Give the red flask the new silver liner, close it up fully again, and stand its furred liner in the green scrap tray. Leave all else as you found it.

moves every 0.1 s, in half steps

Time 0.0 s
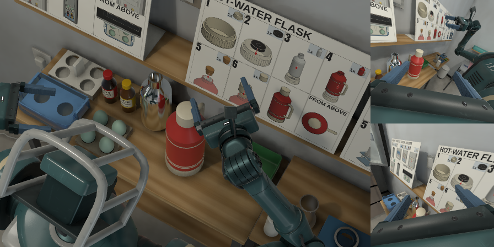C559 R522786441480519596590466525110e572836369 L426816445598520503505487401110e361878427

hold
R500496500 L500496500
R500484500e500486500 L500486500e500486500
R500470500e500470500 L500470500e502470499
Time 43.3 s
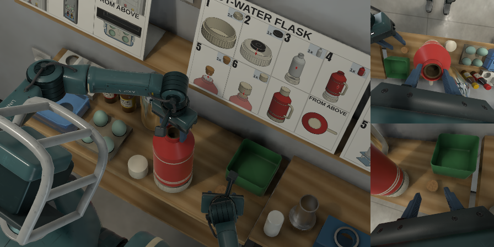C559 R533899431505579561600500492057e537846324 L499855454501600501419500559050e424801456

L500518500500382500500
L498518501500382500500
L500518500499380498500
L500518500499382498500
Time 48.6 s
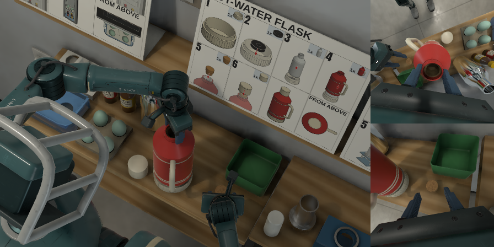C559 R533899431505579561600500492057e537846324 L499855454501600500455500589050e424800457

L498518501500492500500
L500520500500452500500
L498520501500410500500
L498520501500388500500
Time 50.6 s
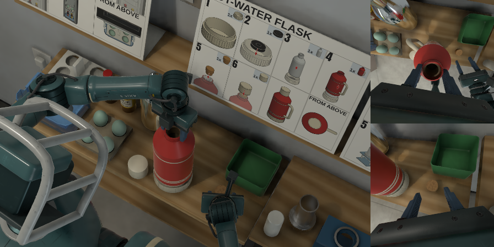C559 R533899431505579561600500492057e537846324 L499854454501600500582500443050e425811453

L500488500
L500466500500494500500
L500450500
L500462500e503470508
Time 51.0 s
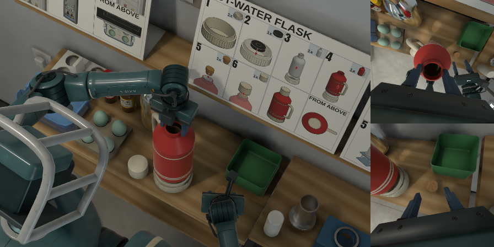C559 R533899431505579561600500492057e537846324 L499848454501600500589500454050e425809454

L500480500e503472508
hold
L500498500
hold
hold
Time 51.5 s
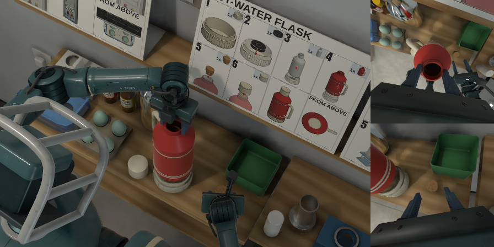C559 R533899431505579561600500492057e537846324 L499846454501600500589500454050e425805455

R486476512508494502523 L500470500
R471450522517488503500 L500438500e504446509
R461424531524484503500 L502406499e502408513
R453412537529482504500 L498392501501498502500e504396509
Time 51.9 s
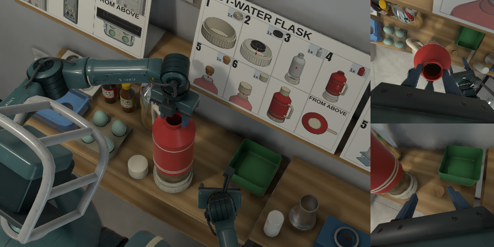C559 R528890435499573568600502499079e538845323 L499836454500600500589500454050e425796456

R450408537532482505500 L500382500e502396499
R449412535535482505500 L500382500e503394491
R450420529535482505500 L500384500e503400483
R450426527535484505500 L496388501e495402479
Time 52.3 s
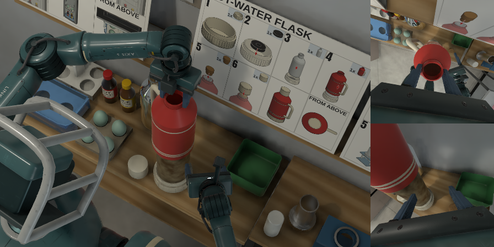C559 R517872442487554583599504513080e539844323 L499812454500600500589500455050e426774455

R454436522535486505500 L478410500502498499500e478418489
R455444519537486504500 L457432500502496499500e456440503
R457454515535488505500 L426464502500494500500e425460522
R459462511535488505500 L406490504498490501500e402472530
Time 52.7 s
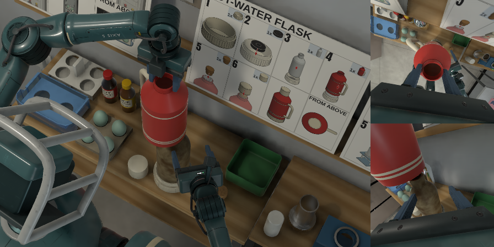C559 R508860446477531592597503523080e538845322 L491797454500600501590500457050e417761455

R463470506535490505500 L395516502498490501500e393492534
R470478501532492505500 L396536501500490500500
R478484500524496503500 L411562500500490500500
R487490499514498503500 L426584502498490501500
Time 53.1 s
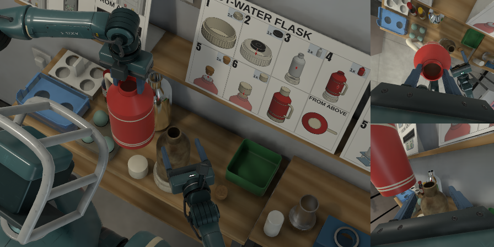C559 R502855446471510595596500529080e536847321 L470804454501600501593499464050e396762462

R494496499506498501500 L438598501498492501500
L445602501499494503500
L448600499501494502500
L451594499500494500500
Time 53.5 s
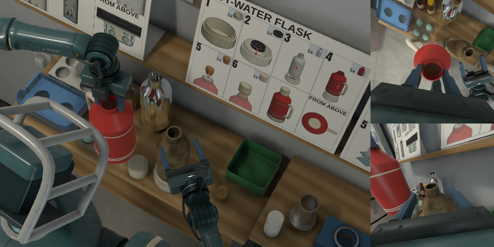C559 R501854446471507595596500529080e537846321 L458825454500600501595500469050e384772465

L461576500498494501500
L471556500
L486530500
L494508499
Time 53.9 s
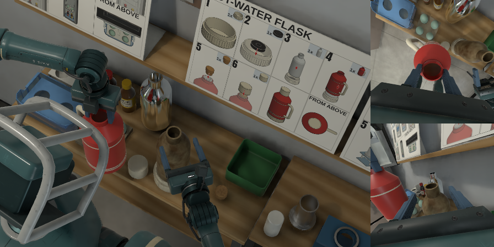C559 R501854446471507595596500529080e537846321 L452838454500600500596500471050e378778466

hold
hold
R492506517500500500481
R488510535
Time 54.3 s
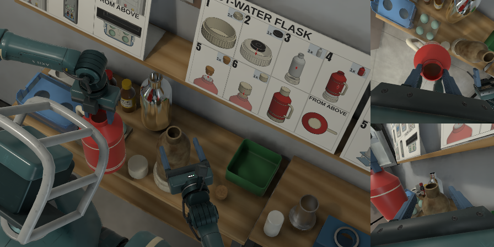C559 R501855447471507595596500529076e536847322 L452837454500600500596500471050e378778466

R484512545
R486514546
R487510538
R490506531
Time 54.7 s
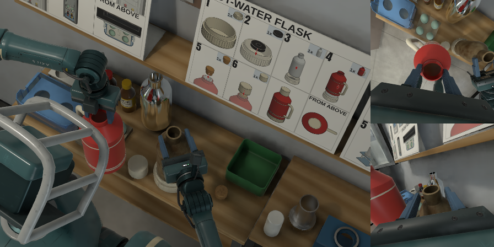C559 R498857456471507595596500530061e533850331 L452837454500600500596500471050e378778466

R494504516
R499500506
hold
R502500499500500500469
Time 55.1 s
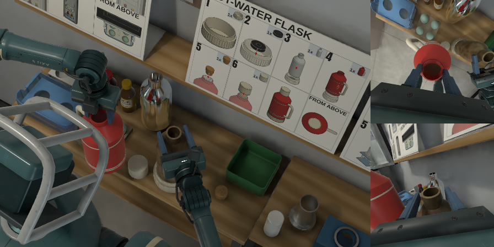C559 R497857459471507595596500529061e532851334 L452837454500600500596500471050e378778466

R500500500
hold
hold
hold
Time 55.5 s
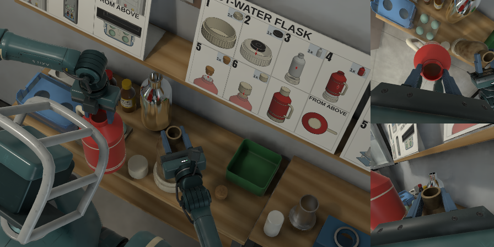C559 R497857459471507595596500530041e532851334 L452837454500600500596500471050e378778466

hold
R500498500
R500488500
R500476500
R500458500
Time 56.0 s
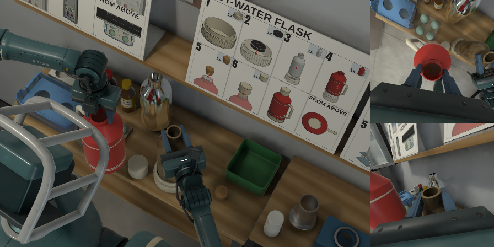C559 R497855459471508595596500529040e532851333 L452838454500600500596500471050e378778466

R500450500
R500452500503500501500
R500464500
R498480501
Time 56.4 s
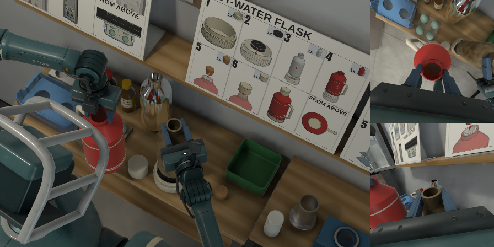C559 R497847459471507595596500530040e533851334 L452837454500600500596500471050e378778466

R500490500
hold
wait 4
R499498498
hold
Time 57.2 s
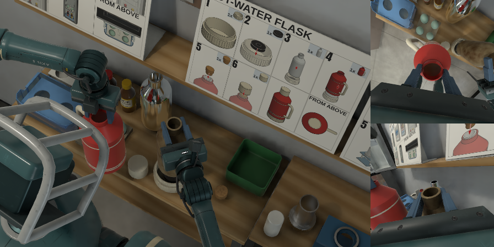C559 R497846458471507595596500530040e532851334 L452837454500600500596500471050e378778466

hold
hold
R526492492500506500500
R555488484500512500500
R584486481500516500500
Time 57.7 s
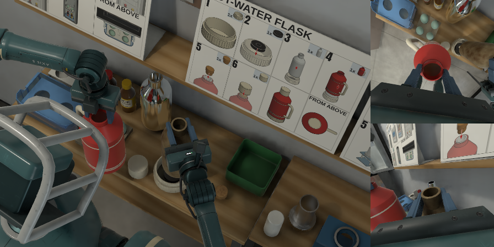C559 R502845457474507596597500526040e533851331 L452838454500600500596500471050e378778466

R599486486502520499500
R611488497502522499500
R614496507500524500500
R615500516500522500500
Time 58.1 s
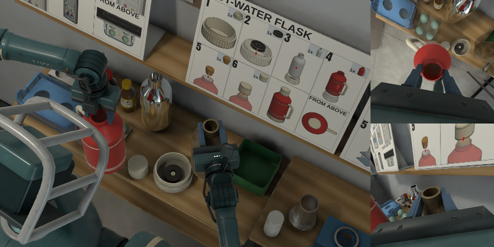C559 R524843456489507599599500511040e536848327 L452837454500600500596500471050e378778466

R610504519500522500500
R612502523500522500500
R605504523500522500500
R597504521500520500500
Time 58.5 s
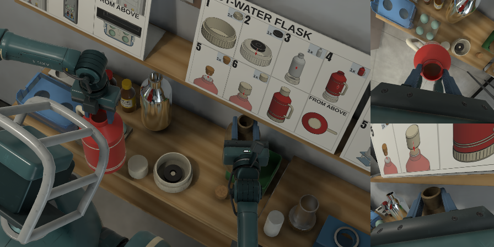C559 R547844461504507600600500496040e539846331 L452837454500600500596500471050e378778466

R573512515500516500500
R544526508
R521542503500504500500
R507558500
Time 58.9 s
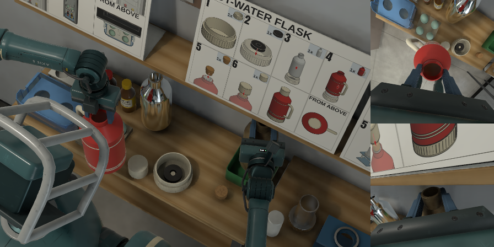C559 R558849464512507599599500488040e540845335 L452837454500600500596500471050e378778466

R500562500
R499552498
R499538498
R499520498
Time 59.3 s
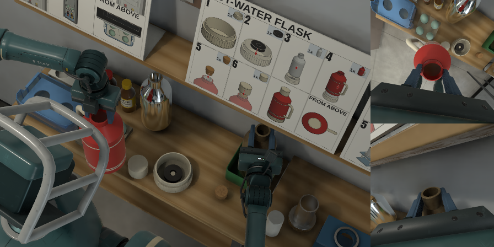C559 R558860464512507599599500488040e540845336 L452838454500600500596500471050e378778466

hold
hold
R499502498498500501530
hold
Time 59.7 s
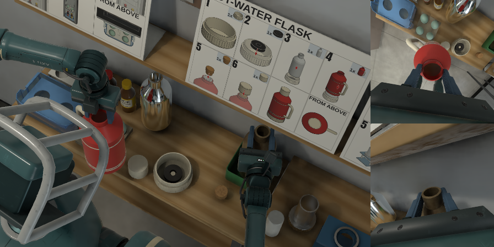C559 R558861464512507599599500488047e539845336 L452837454500600500596500471050e378778466

hold
hold
hold
hold
R501498497
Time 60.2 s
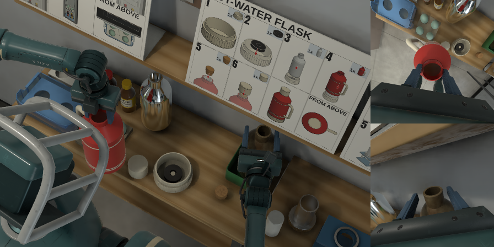C559 R558861463512508599599500488070e539845336 L452837454500600500596500471050e378778466

R498484479
R493468461500500500510
R486460454
R477460460502498499500
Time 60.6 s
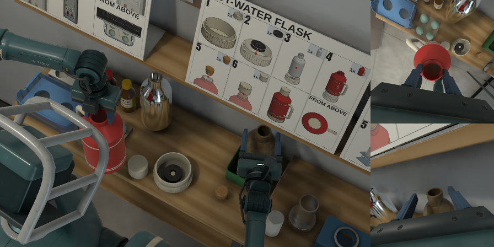C559 R557857458512508599599500488076e538846329 L452837454500600500596500471050e378778466

R460472484502496499500
R445484511500494500500e480516506
R424494537500490500500e473522531
R414498551500488500500e462530548
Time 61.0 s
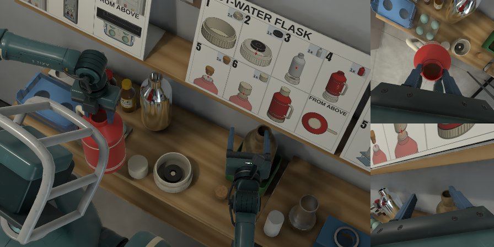C559 R546852458508507599600500492080e533850328 L452837454500600500596500471050e378778466

R404502558500488500500e451534555 L500500500
R405500560500488500500e453528559
R404500558500488500500e455522558
R404502558500486500500e457516558
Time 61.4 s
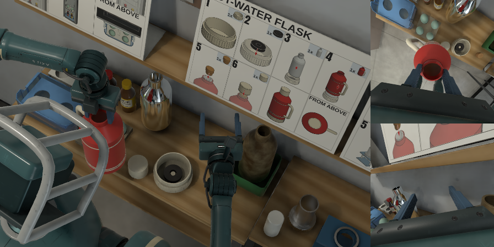C559 R526852470499507600600500501080e523856340 L452838454500600500596500471050e378778466

R406502557500486500500e453514559
R406502557500488500500
R403500557500488500500
R405500555500488500500
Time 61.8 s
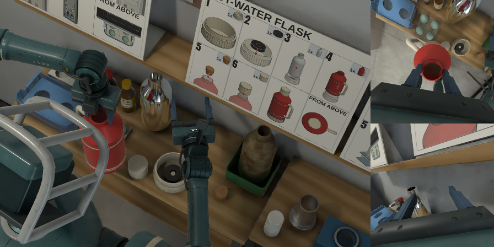C559 R507852482490507599600500510080e513859352 L452838454500600500596500471050e378778466

R406500554500488500500
R412500553500488500500
R430500543500490500500
R450500529500494500500
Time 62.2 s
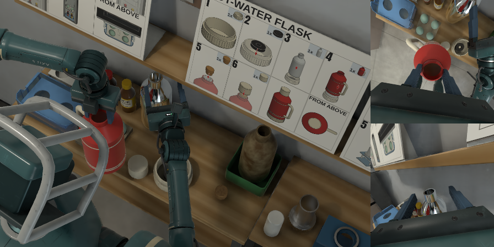C559 R489852492482507598598499518080e505857364 L452838454500600500596500471050e378778466

R473500514
hold
hold
hold
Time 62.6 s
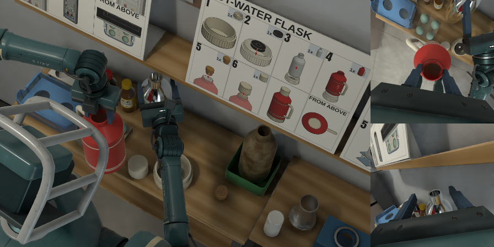C559 R486852494481507598598500519080e503857366 L452838454500600500596500471050e378778466

R500500500
hold
R498508508500498500481
R500524524
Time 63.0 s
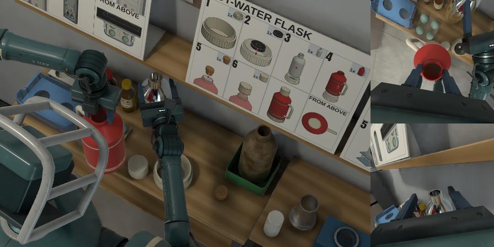C559 R485853495480507598598500520072e504856366 L452838454500600500596500471050e378778466

R499536537
R496540544
R496534544
R498522540
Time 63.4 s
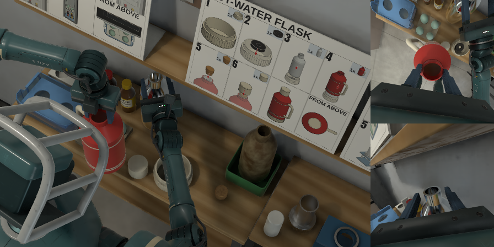C559 R484861504480507598598500520061e507850375 L452838454500600500596500471050e378778466

R498512528
hold
hold
R500500500
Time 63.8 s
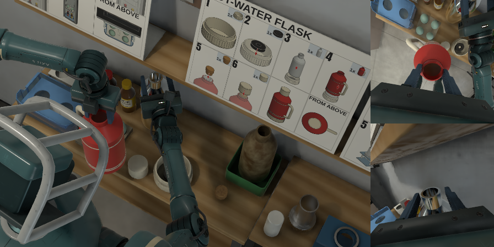C559 R484862507480507598598500520061e508846380 L452838454500600500596500471050e378778466

R500500500500502500469
hold
hold
hold
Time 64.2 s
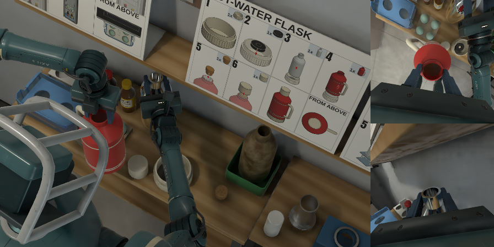C559 R484862507481507598598500519042e507847380 L452838454500600500596500471050e378778466

hold
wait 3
R500496500
R500488500
R500480500
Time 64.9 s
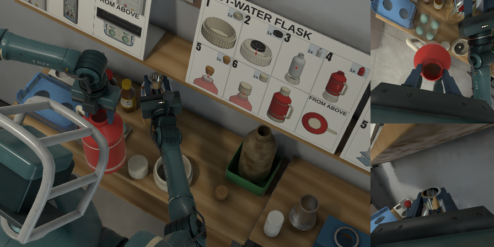C559 R484861507481507598598500519042e507847379 L452838454500600500596500471050e378778466

R500474500501500502500
R500480500
hold
hold
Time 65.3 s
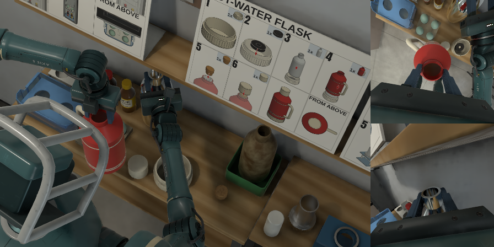C559 R484858507481507598598500519041e506848379 L452838454500600500596500471050e378778466

hold
R503486476500498500500
R508474448500496500500
R516462421501494502500e526540424
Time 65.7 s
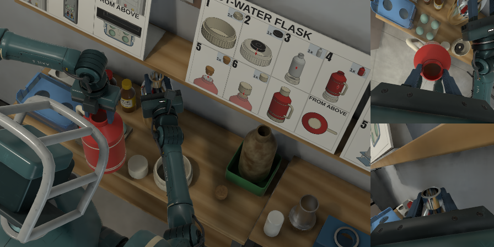C559 R485856502480508598598500520041e506851373 L452838454500600500596500471050e378778466

R520456409503494501500e536534418
R523456402503494501500
R522460398503494501500
R527470394503492501500
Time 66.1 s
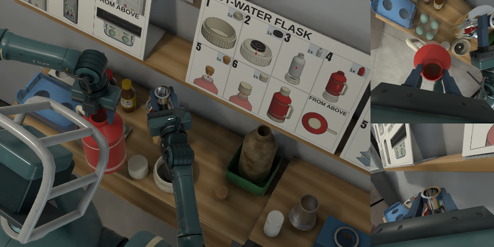C559 R490847482476507597597500524041e513858355 L452838454500600500596500471050e378778466

R528482396503492501500
R527494404501494502500
R523504417501496502500
R515520444502496499500
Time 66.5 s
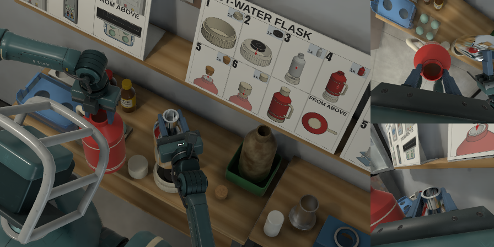C559 R496846462472507596596501528041e523856337 L452838454500600500596500471050e378778466

R509534470
R505540489
R502538496
R502532499
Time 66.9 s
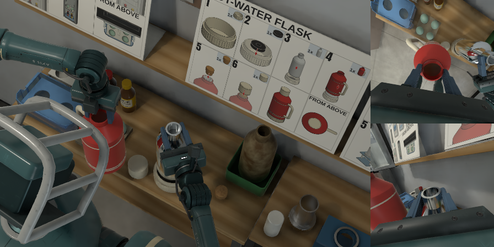C559 R497853459471507595596500529041e528854332 L452838454500600500596500471050e378778466

R499530498
R500518500
hold
hold
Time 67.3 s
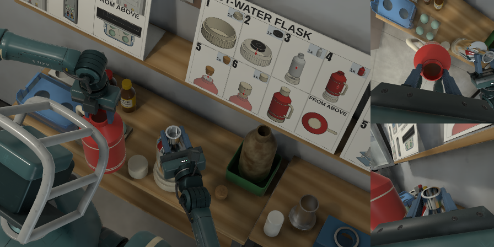C559 R497857459471506595596500529041e530853333 L452838454500600500596500471050e378778466

hold
R499504498500500500529 L514472500
L529442500500502500500
L543416502502506499500
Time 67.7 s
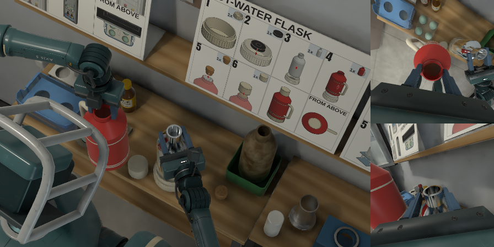C559 R497858459471507595596500529055e529853333 L455830454500600500596500470050e380776466

R502498496 L549402501502508499500
R507496476 L552394501502508499500
R517496450497500499488 L554396502500506500500
R530506434492504498500 L563402500500506500500
